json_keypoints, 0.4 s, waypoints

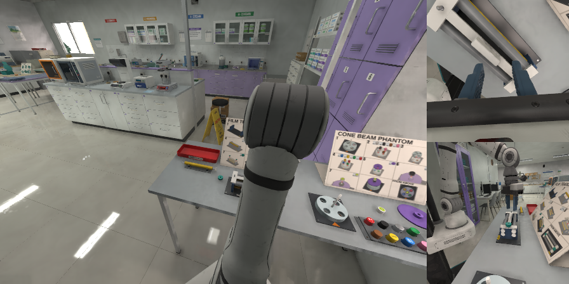R 319 -341 150, 1 0 -100, 5 -100 0, 40. Base. Camera 0 105 638, 72 -42 -55, -51 -86 0
{"arm": {"points": [317.4, -341.2, 270.1, 317.4, -311.4, 150.0, 320.5, -371.2, 150.1]}, "base": [0.0, 0.0, 0.000]}

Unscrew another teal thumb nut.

{"arm": {"points": [270.0, -376.7, 255.2, 290.3, -355.2, 135.2, 250.7, -400.0, 135.3]}}
